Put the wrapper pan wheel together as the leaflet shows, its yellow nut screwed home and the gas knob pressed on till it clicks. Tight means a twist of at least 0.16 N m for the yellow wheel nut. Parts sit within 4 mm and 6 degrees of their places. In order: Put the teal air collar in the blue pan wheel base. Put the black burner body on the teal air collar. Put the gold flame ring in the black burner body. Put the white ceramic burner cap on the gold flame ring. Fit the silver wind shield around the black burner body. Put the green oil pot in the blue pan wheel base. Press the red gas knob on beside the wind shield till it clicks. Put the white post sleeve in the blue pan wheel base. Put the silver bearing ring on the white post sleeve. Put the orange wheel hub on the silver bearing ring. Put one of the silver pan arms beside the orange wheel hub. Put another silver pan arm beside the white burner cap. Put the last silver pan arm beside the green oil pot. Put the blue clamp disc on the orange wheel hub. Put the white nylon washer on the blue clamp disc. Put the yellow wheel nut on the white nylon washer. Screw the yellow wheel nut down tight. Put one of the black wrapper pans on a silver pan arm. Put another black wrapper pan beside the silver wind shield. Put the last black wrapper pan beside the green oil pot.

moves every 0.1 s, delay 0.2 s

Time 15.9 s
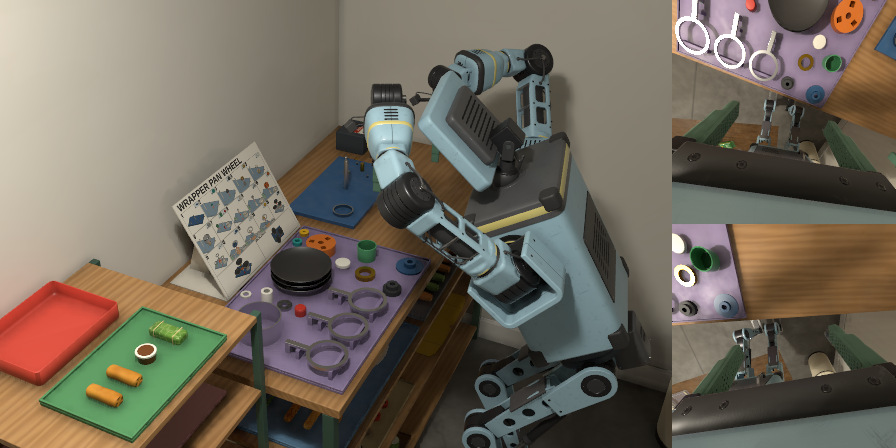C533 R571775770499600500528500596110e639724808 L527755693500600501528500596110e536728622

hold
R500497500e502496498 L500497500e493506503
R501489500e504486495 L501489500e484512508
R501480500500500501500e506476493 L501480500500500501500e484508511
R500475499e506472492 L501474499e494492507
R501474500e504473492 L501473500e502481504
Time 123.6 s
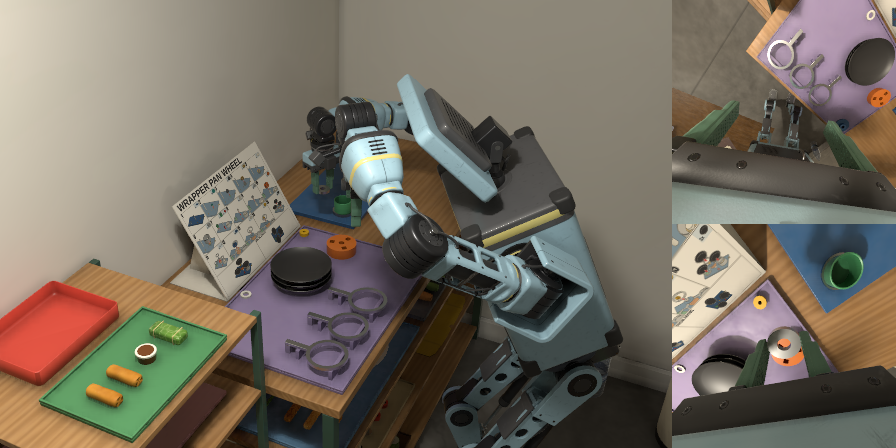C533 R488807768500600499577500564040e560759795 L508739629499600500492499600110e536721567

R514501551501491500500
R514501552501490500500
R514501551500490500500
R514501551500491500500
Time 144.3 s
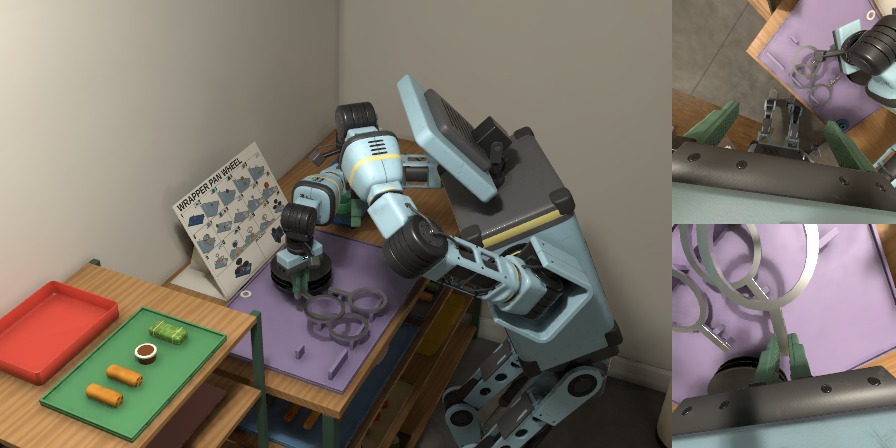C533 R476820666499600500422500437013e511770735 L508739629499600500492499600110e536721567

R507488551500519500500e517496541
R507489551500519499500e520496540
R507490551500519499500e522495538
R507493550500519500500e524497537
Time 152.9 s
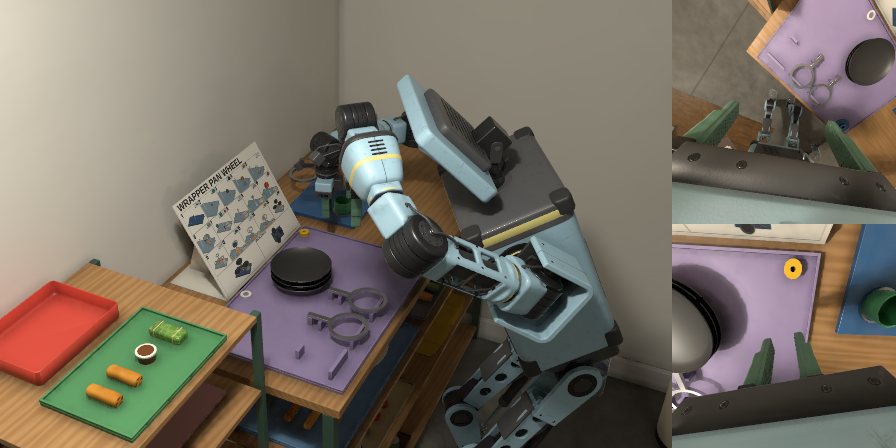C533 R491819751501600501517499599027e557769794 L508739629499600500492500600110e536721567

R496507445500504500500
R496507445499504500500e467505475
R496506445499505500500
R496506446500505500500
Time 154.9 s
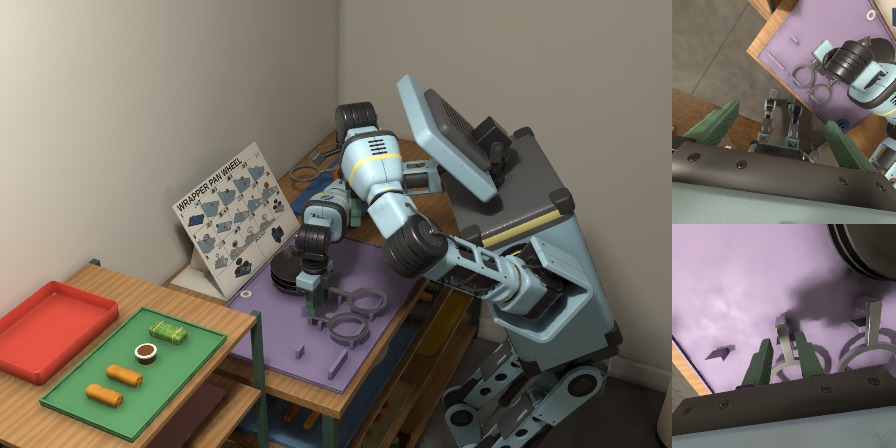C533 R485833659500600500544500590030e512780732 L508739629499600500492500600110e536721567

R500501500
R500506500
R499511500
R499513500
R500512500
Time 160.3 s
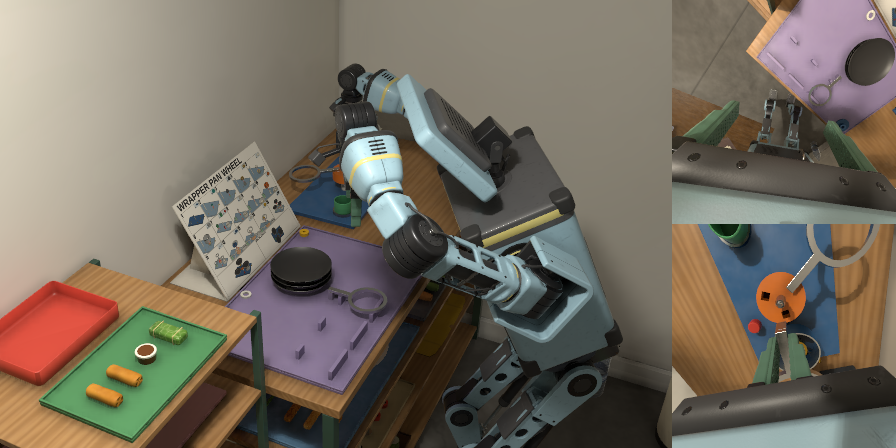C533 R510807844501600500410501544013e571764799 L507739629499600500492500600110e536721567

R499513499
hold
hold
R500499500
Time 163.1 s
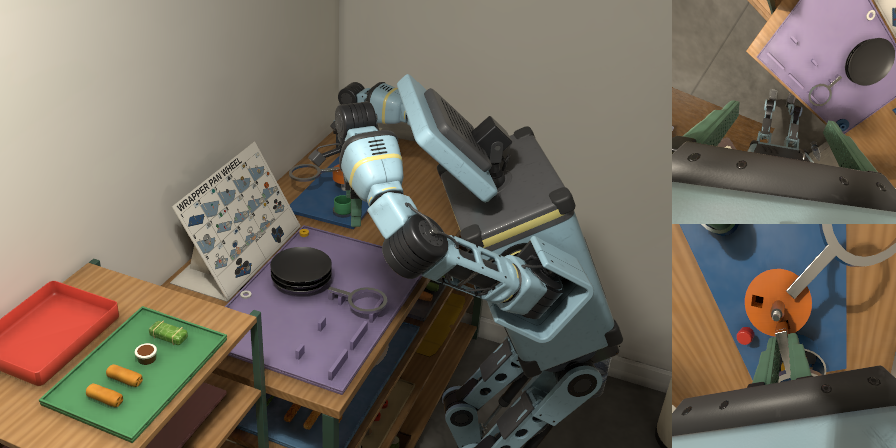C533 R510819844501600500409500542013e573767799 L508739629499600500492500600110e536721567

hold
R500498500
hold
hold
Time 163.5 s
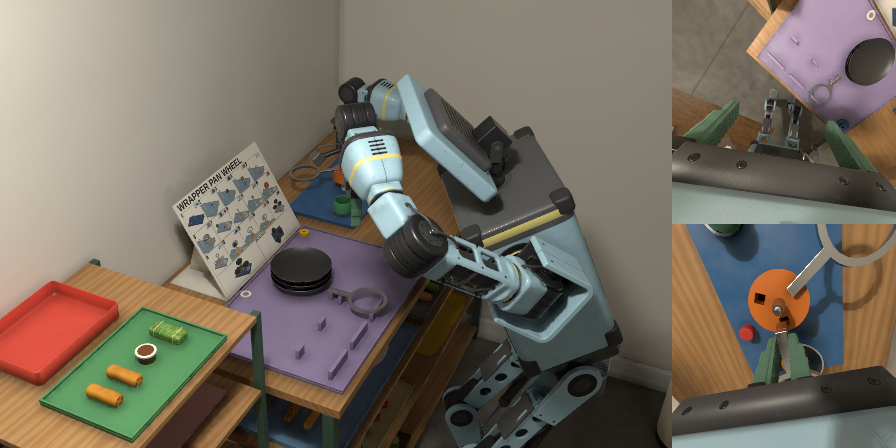C533 R510816844500600500409500542013e573766799 L508739629499600500492500600110e536721567

R500500500
R500502500
R499504500499500500500
R499505500
R499505500
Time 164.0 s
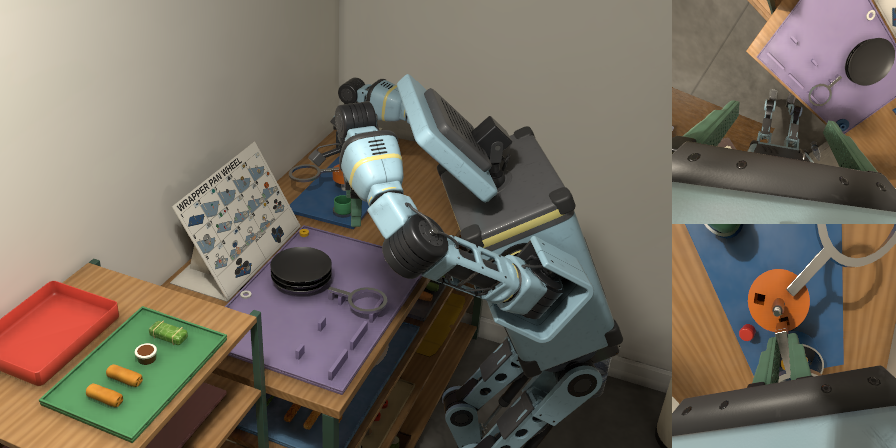C533 R510816844500600500409500542013e573766799 L508739629499600500492500600110e536721567

R499505500
R499505500
R500505500
R500505500
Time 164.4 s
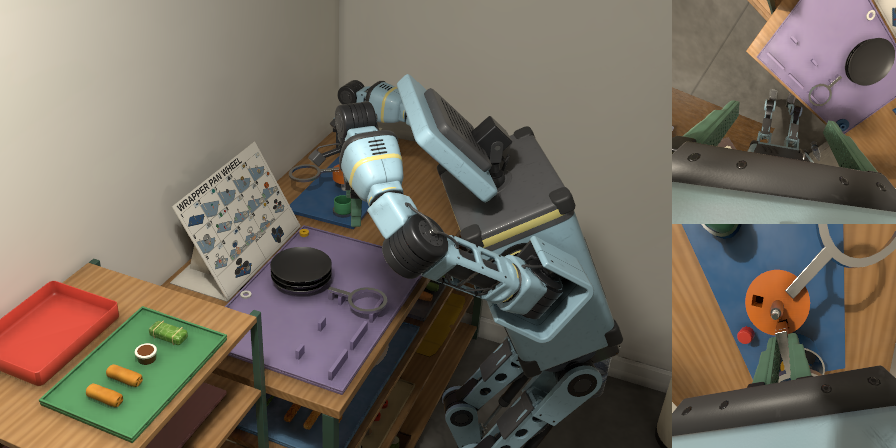C533 R510819844500600499409501542013e572767799 L508739629499600500492500600110e536721567

R500505500
R500505500
R500505500
R500505500
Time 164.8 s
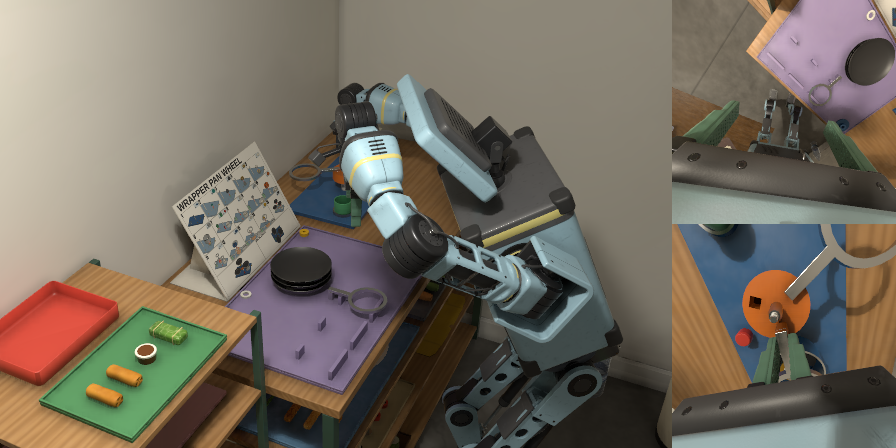C533 R510821844500600499409501542013e572767799 L508739629499600500492500600110e536721567

R500505500
R500505500
R500505500
R500505500
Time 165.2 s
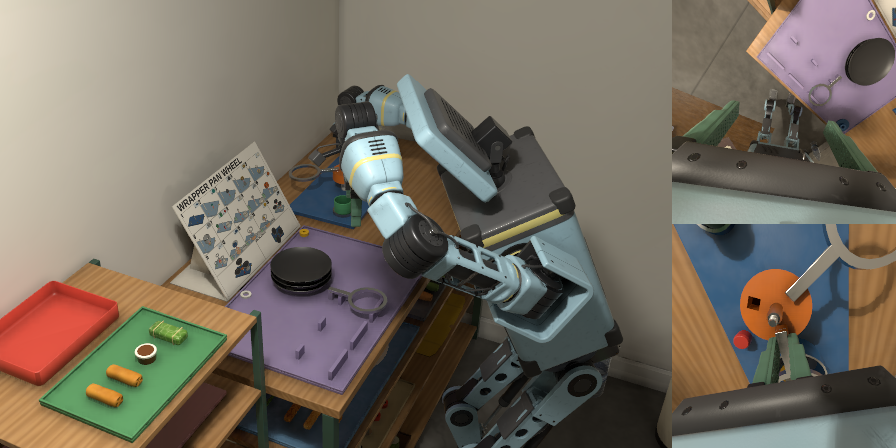C533 R510823844500600499409501541013e572768799 L508739629499600500492500600110e536721567

R500505500
R500505500
R500505500
R500505500
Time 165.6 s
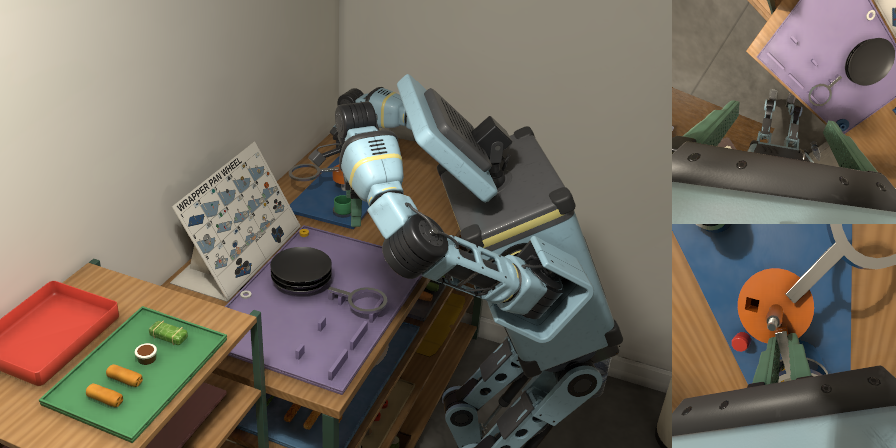C533 R510826844500600499409501541013e572768799 L508739629499600500492500600110e536721567

hold
hold
R500500500
hold
hold
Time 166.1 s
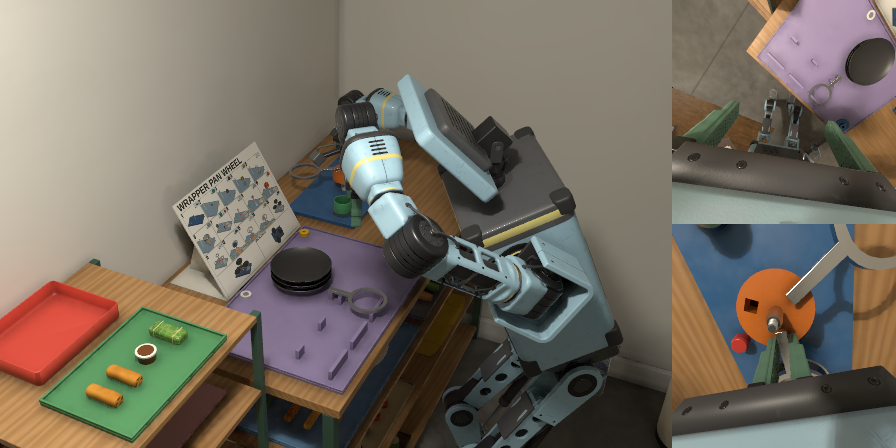C533 R510826844500600499409501542013e572768799 L508739629499600500492499600110e536721567

hold
hold
R499501501500500500511
hold
R500500500
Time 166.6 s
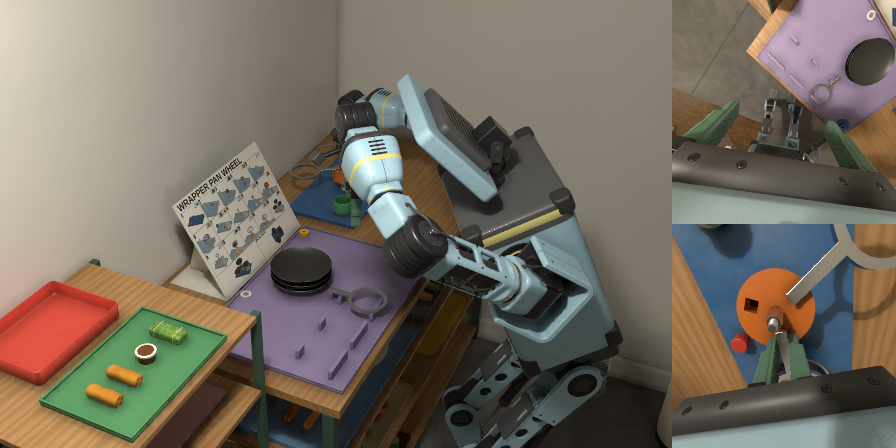C533 R510826844500600499409501542014e572768799 L508739629499600500492499600110e536721567

hold
R500498500
R500492500
R500483499
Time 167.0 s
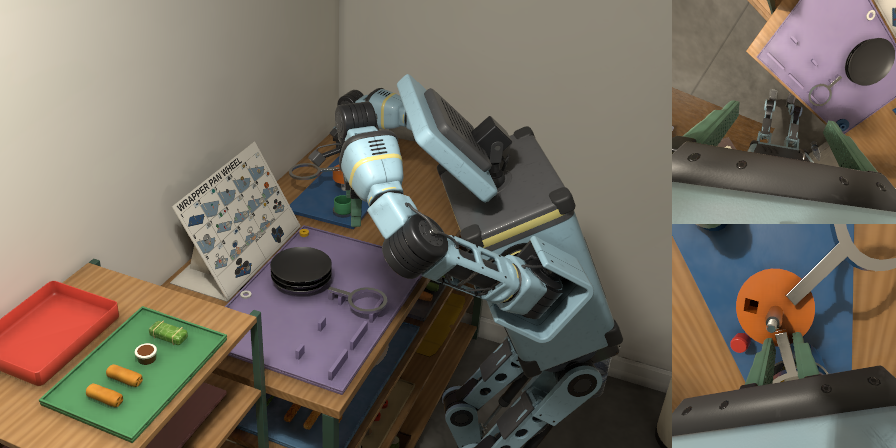C533 R510826844501600499409501542024e572768799 L508739629499600500492500600110e536721567

R500473499
R500471500
R500477500
R500486500
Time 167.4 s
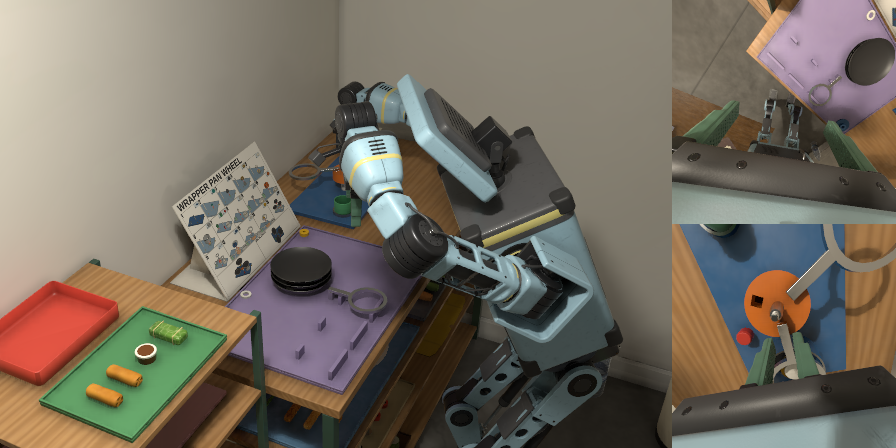C533 R510818844500600499409501542024e572767799 L508739629499600500492500600110e536721567

R500494500
R500499500
hold
hold
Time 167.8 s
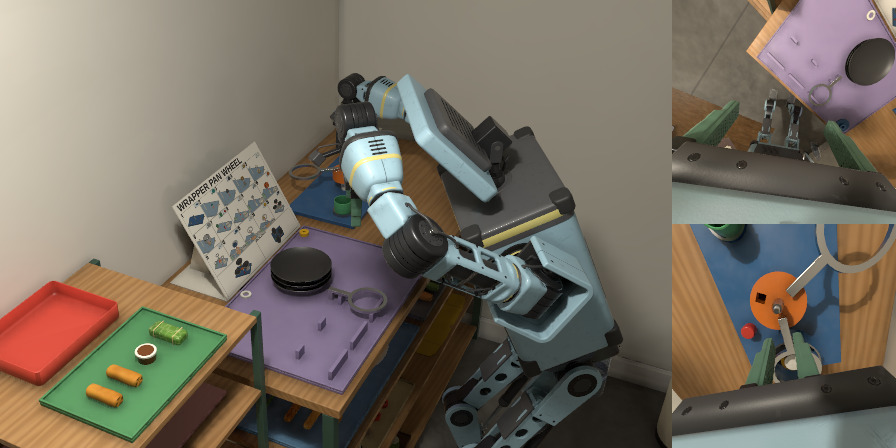C533 R510812844500600499409501542024e572766799 L508739629499600500492500600110e536721567

B500500496
B500500482
B500499465
B500499452
B500499450
B500499458
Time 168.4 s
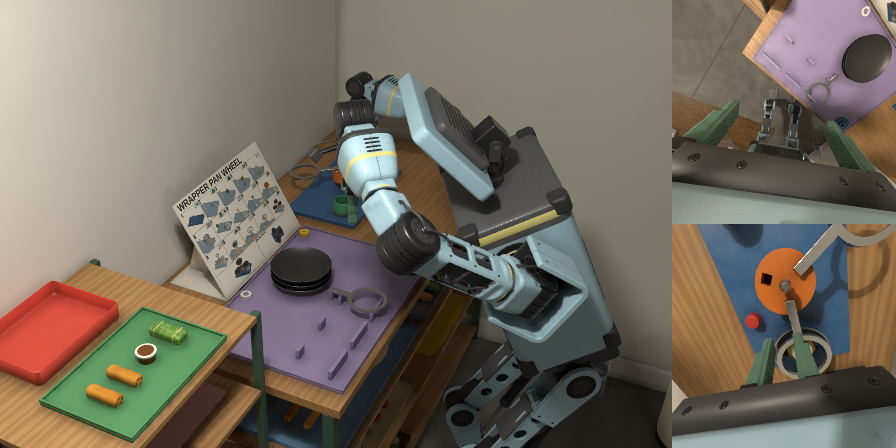C533 R520812849501600499411501546024e579766801 L506739634499600501497499600110e532721571

B500499475
hold
hold
hold
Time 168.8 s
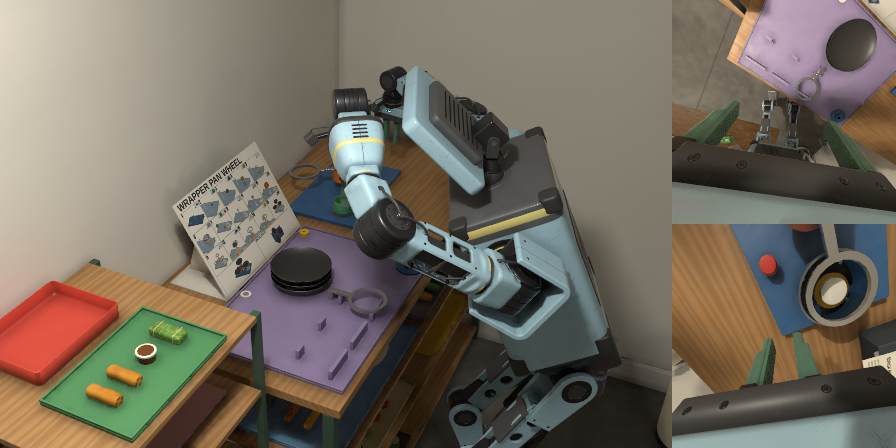C533 R543812859500600499418501557024e597766805 L505739648499600500509500600110e522721583

hold
hold
R497501491500502500500
R494502480500505500500
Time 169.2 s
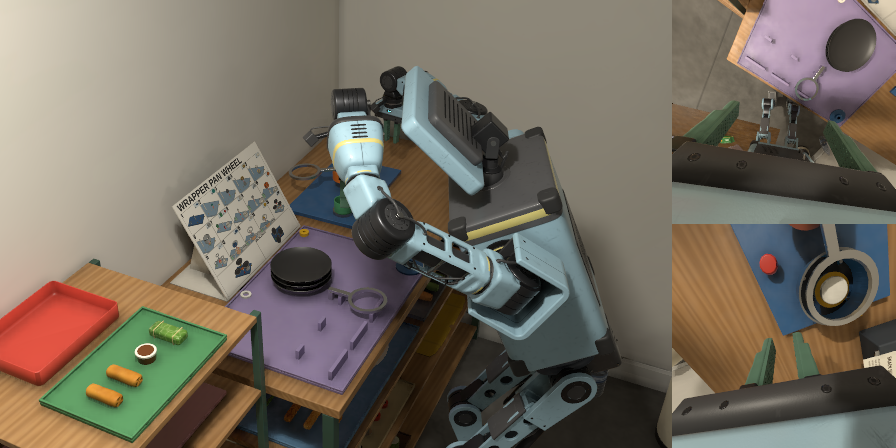C533 R544812859500600499418501557024e597766804 L504739648499600501509500600110e522721582

R491503467500508500500
R489504456500510500500
R487505450499511500500
R486505449499512500500
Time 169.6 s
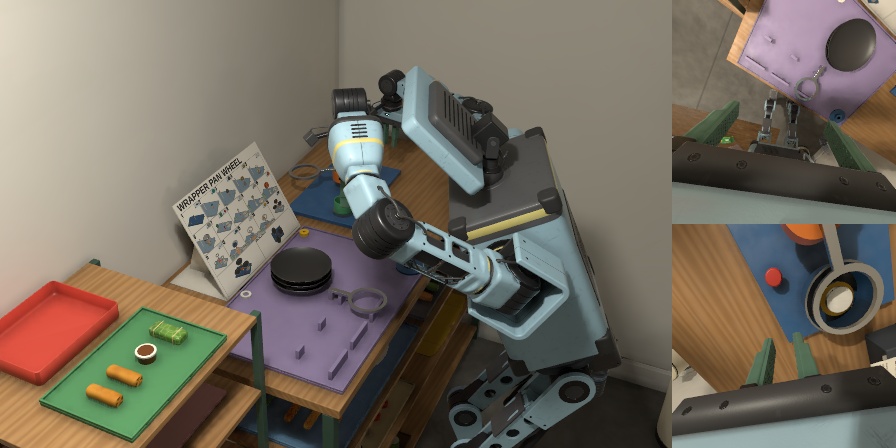C533 R542813851500600500422500562024e603765805 L504739648500600501509500600110e522721582

R486505449499512500500
R486505449499512500500
R486505449499512500500
R485505449499512500503
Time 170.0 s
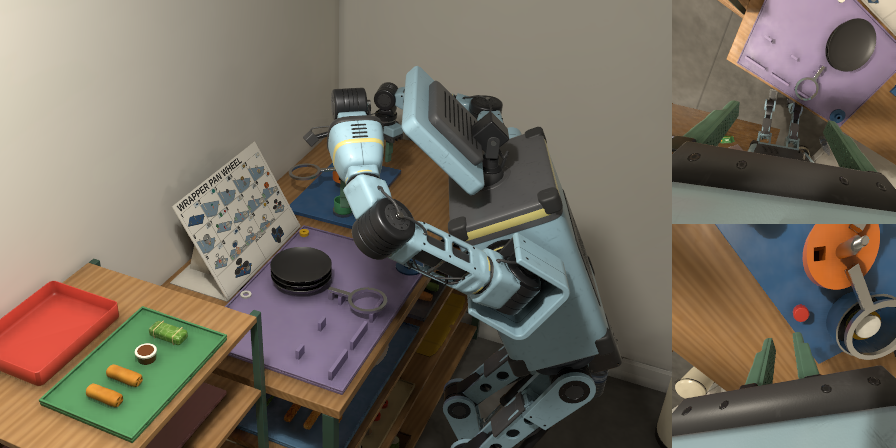C533 R536815830500600500434500575024e609762805 L504739648500600501509500600110e522721582

R485505449500512500500
R485505449500512500500
R486504449499512500500
R486505450499512500500
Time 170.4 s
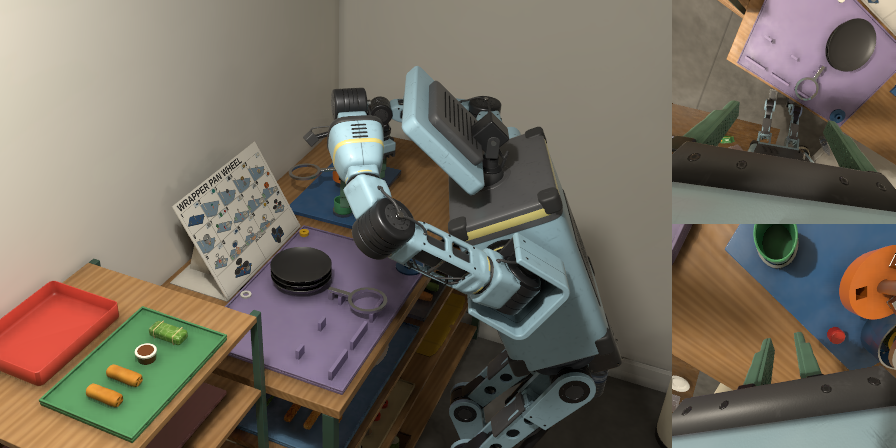C533 R530818807500600500448500586027e607763805 L504739648500600500509500600110e522721582

R486505450500512499500
R485505450500512499500e471512498
R485505450500512500500e471510497
R486504450500512500500
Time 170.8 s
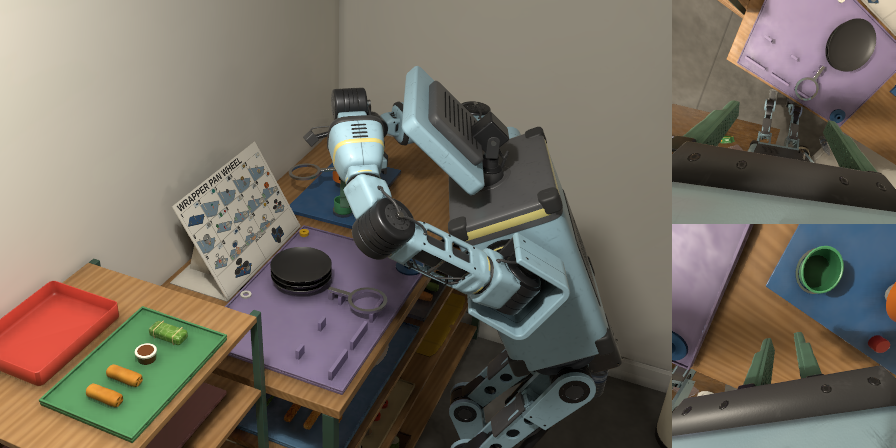C533 R524820785500600500465500594027e599768805 L504739648499600500509500600110e522721582

R486505450499512500500
R486505450499512500500
R486505450500512500500
R485505450500512500500
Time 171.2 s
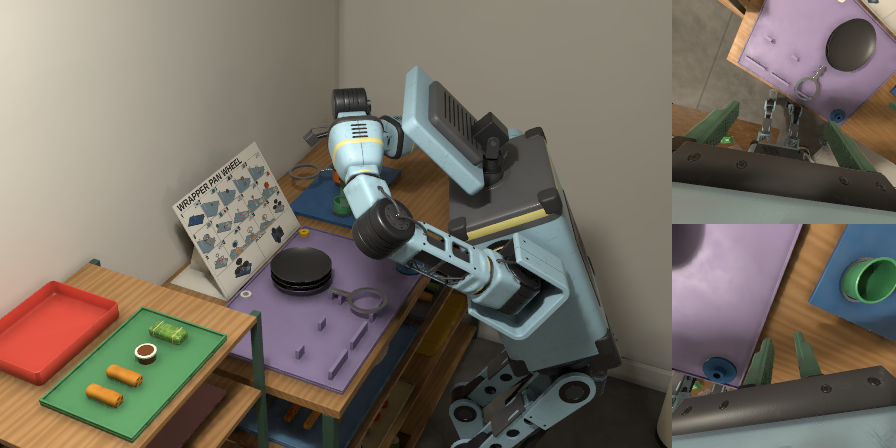C533 R518822763500600500482500598027e584773802 L504739648499600500509500600110e522721583

R486505449500512500500
R486505450500512500500
R486505450500512500500e460509474
R486505450500512500500
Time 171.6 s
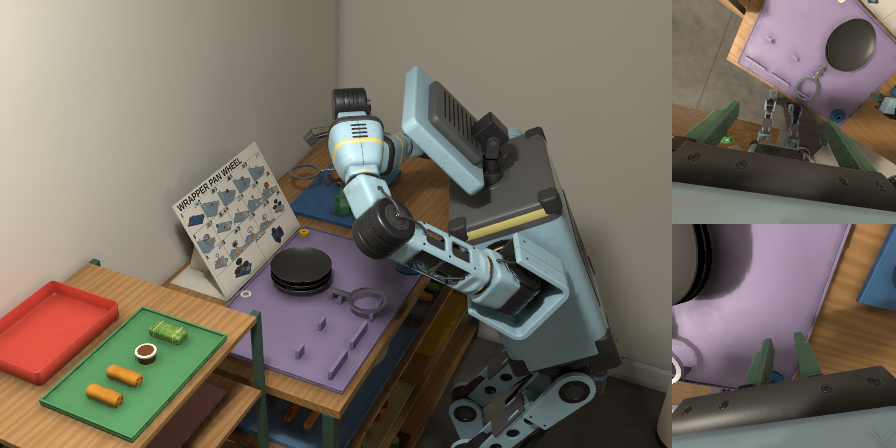C533 R512824741500600500501500600027e567781794 L504739648499600500509500600110e522721583

R485505449500512500500
R486505450500512500500
R486505450500512500500e467502464
R486505450500512501500e469495464
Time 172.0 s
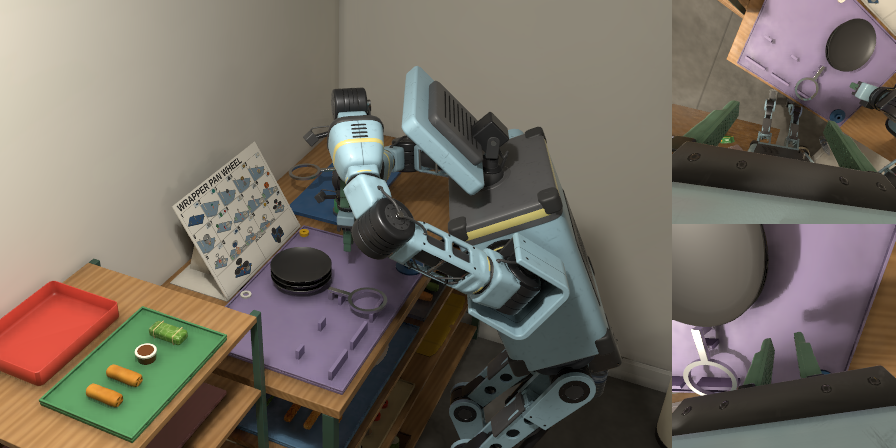C533 R506826718500600500519500598027e549785781 L504739648499600500509500600110e522721583

R486505452500512501500e472498463
R487507455499510500500e477504463
R491511468499507500500
R494512481500505501500
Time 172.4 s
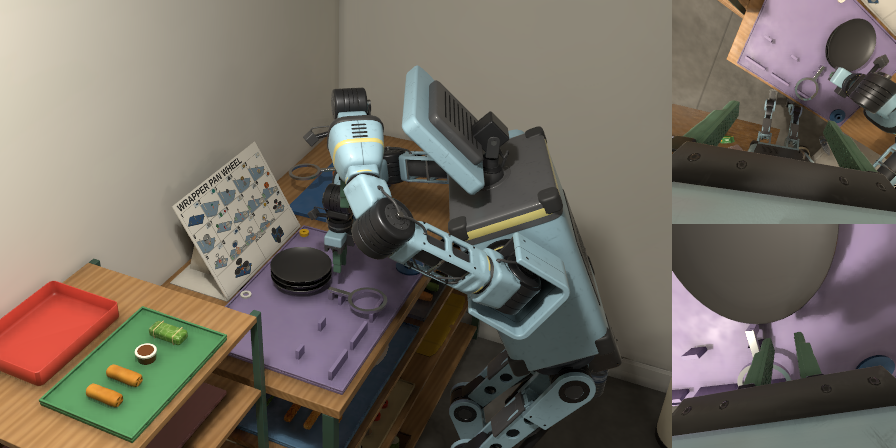C533 R500828696500600500537500593027e536785764 L504739648499600500509500600110e522721582

R498509492
hold
hold
hold
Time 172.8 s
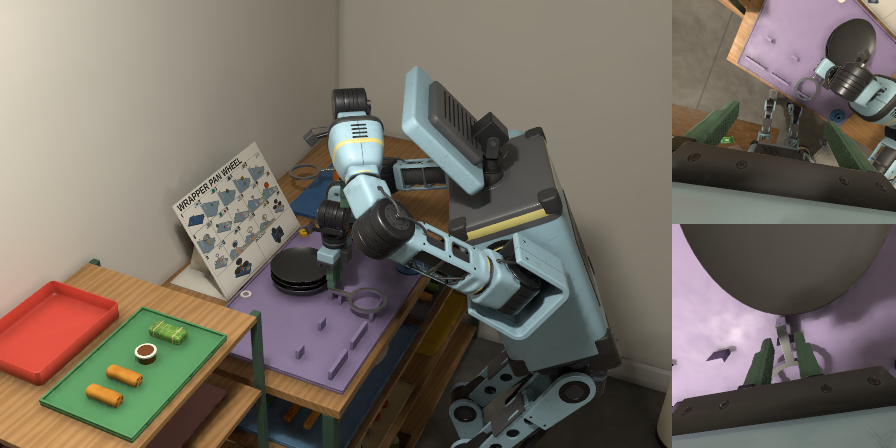C533 R497833686500600500544500590027e531788755 L504739648499600501509500600110e522721583

R500505500
R500511500500499500500
R500514500
R500512500
